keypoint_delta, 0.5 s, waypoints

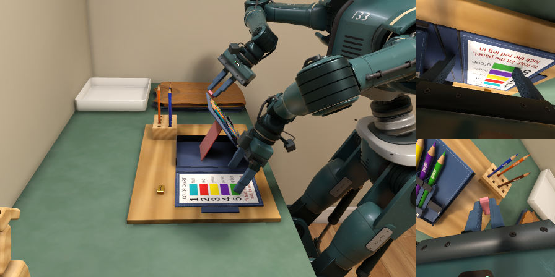R 30 380 1172, -67 74 -6, -66 -56 51, 16. L 86 515 897, -48 87 -3, 6 0 -100, 109. Base. Camera 545, 1 42 91, 100 -3 0

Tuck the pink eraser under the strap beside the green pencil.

R539505452455456492489485511 L499506499504502494503502503 B500500500
